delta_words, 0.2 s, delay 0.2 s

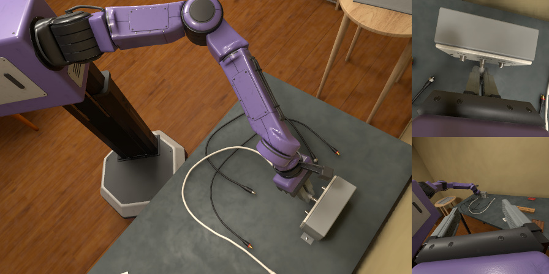R -715 446 138, 100 7 0, -1 6 -100, 94. L 126 771 205, 35 89 -30, -65 0 -76, 12. Camera 820, -16 88 45, 98 18 0

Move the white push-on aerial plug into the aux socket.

R right 0 L right 12 near 10 tipaway 0 close 12
